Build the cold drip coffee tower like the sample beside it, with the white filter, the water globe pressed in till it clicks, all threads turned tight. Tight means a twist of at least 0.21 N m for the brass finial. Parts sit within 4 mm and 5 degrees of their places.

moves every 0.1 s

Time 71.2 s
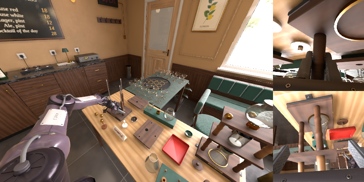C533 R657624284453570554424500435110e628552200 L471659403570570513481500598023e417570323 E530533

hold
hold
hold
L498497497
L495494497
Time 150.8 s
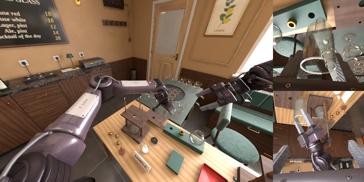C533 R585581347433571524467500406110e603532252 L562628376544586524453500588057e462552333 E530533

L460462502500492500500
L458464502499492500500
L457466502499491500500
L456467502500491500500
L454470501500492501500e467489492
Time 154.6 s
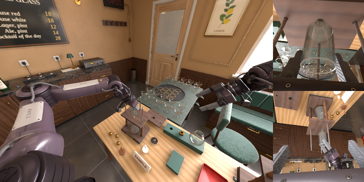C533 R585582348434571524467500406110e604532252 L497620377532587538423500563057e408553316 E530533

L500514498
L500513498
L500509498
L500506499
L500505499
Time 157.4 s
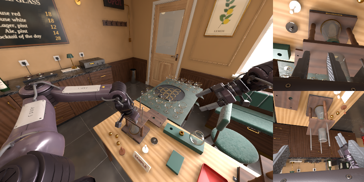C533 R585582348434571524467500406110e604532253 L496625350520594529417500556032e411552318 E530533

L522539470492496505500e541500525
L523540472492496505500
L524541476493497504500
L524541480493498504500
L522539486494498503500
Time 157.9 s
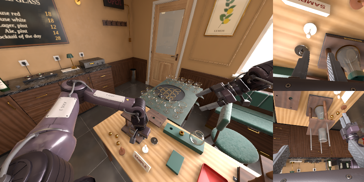C533 R585582348434571524467500406110e603532253 L509648337509598516414499551032e433556330 E530533

L520536490496498502500
L514530494497499502500e528513505
L509524497e521510502
L505517499
L502511499
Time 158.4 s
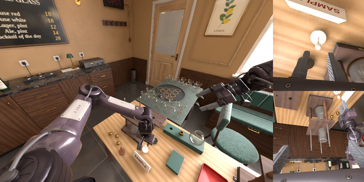C533 R585582348433571524467500406110e603532252 L516664334506599511413499549032e446563333 E530533

L501504499
L499501500500500500500
hold
L500499499
L500500499
L500504499
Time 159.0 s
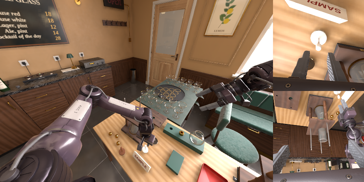C533 R585582348434571524467500406110e603532253 L517666334506599511413500549032e446564333 E530533

L500510500
L501517501
L501521502500499500500
L500520501
L501515500
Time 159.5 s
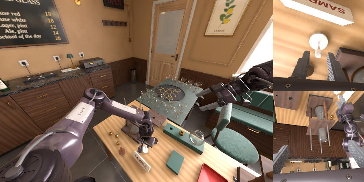C533 R585582348434571524467500406110e603532253 L517674335506599511413500549032e449569333 E530533

L501511500
L500507500
L499504499
Le505499500
hold
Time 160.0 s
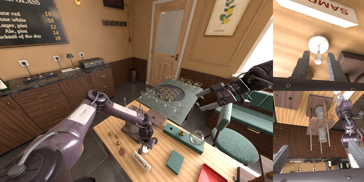C533 R585582348434571524467500406110e603532252 L517680336506599511413500549032e450571332 E530533

L500498500500500500468
hold
hold
hold
hold
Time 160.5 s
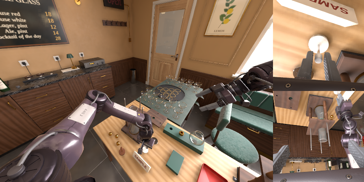C533 R585582348434571524467500406110e603532252 L517680336506599511413500549014e450571332 E530533

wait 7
L499500499
hold
hold
L499495499
L499487499
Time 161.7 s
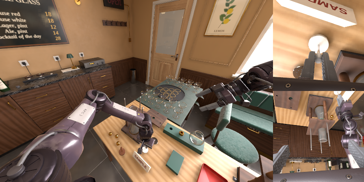C533 R585582348434571524467500406110e603532252 L517679336505599511413500549012e450570333 E530533

L501476497
L502468494
L503459491e497481502
L502452490e496477502
L497449492500501500500e492476500
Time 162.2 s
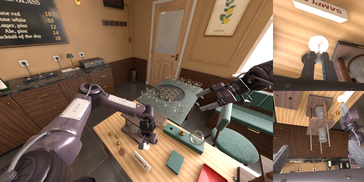C533 R585582348433571524467500406110e603532252 L518656332506599511413500549012e447561333 E530533

L492449496e486476498
L487450501500502500500e482475496
L484451506499503500500e481468493
L482452510499503500500e481460489
L481454513500503501500e482459486
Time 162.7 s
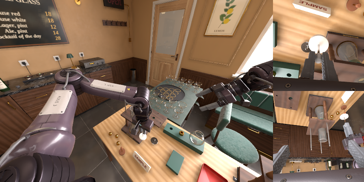C533 R585582348433571524467500406110e603532252 L510629335507599510415500553012e435544329 E530533

L481455516500503501500e482463484
L481457520500503500500e482474485
L481460525500503500500e484479486
L481463530500503500500e489483488
L483466534501503500500e496484490
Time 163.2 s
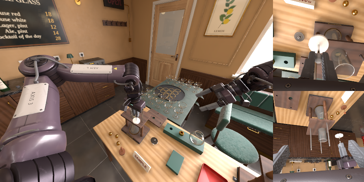C533 R585582348434571524467500406110e604532253 L499607349508599509419501558012e425529320 E530533

L486470537501503501500e504483493
L490476539500503501500e511486498
L494484539500503500500e516492503
L498493535501503500500e518496505
L500501528
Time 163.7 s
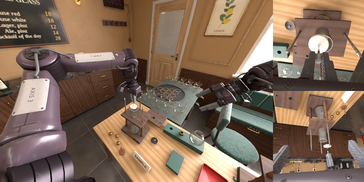C533 R585582348434571524467500406110e603532252 L495598370508599509422501563012e429523319 E530533

L501509518501501500500
L501514510
L500514503
L500510499
L500505498
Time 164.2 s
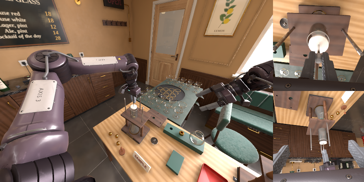C533 R585582348434571524467500406110e604532252 L495605375508599509423500563012e431526321 E530533

hold
hold
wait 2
L501498498
L501498497
hold
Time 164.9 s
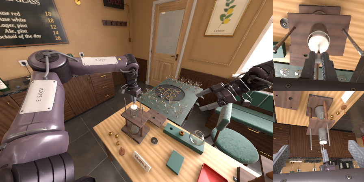C533 R585582348434571524467500406110e603532252 L495605374508599509423500563012e431526321 E530533

L500499498
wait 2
L500501498
L500503498
L500507498
L500510498
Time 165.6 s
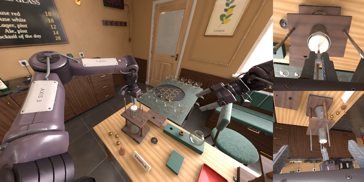C533 R585582348434571524467500406110e603532252 L495607374508599509422500563012e431527322 E530533

L500515499
L499519499
L499522498
L500523498
L500523498
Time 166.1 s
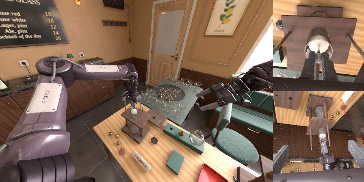C533 R585582348434571524467500406110e603532253 L495618375508599510423500563012e431531324 E530533

L499521498e504514507
L499517498
L499514498
L500511498
L500508498
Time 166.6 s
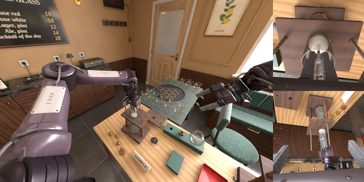C533 R585582348434571524467500406110e603532252 L495626375508599510423500563012e431536326 E530533

hold
hold
L500500498
hold
L500500498500500500510
L500500499500500500506
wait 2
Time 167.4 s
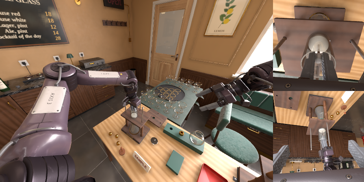C533 R585582348434571524467500406110e603532253 L495627375508599510423500563015e431537326 E530533

hold
hold
L500497498
L499493498
L499487497
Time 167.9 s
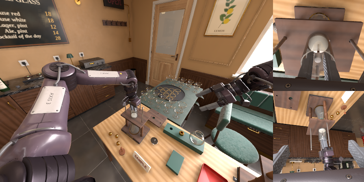C533 R585582348434571524467500406110e603532252 L495626374508599510422500563018e431536326 E530533

L499480496
L498475495
L498475492
L500479488501500500514
L502487478501499499500
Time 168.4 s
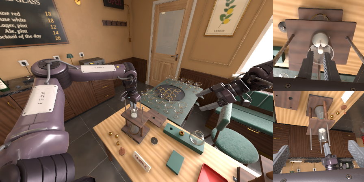C533 R585582348434571524467500406110e604532252 L494615371508599510423500563018e428533323 E530533

L504496469502498498500
L509505464503497498500
L515512462504497497500
L524520465505497496500
L531526470505497496500e520503510
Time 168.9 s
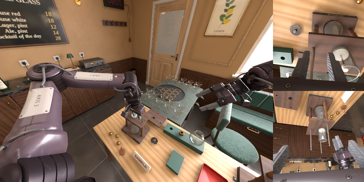C533 R585582348434571524467500406110e604532253 L504621352513597519419500558032e424536323 E530533

L534530476504497497500e531501513
L535532482504497497500e536507515
L534535486504497496500e535520516
L531537489505497496500e535526515
L527541493505497497500e535525512
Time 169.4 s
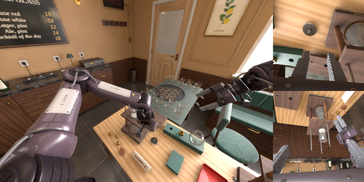C533 R585582348434571524467500406110e603532253 L520639344517595527416500554032e441543330 E530533

L524543496504498497500e530531509
L520545499504498497500e523537506
L516546502504498497500e519539505
L512543504504498498500e514538502
L508538506503499499500
